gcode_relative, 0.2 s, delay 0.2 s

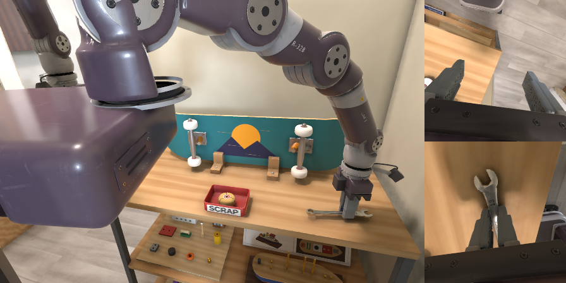R 322 -608 27, 0 0 -100, -100 -2 0, 14. L 328 149 280, 0 0 -100, 0 100 0, 94. Base. Camera -231 -328 495, 90 15 -41, 13 -99 -6

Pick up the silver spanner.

T1 G91 G1 X14.7 Y39.5 Z17.6 A0.1 B0.0 C2.3 S0.3
T2 G91 G1 X0.1 Y0.4 Z-0.1
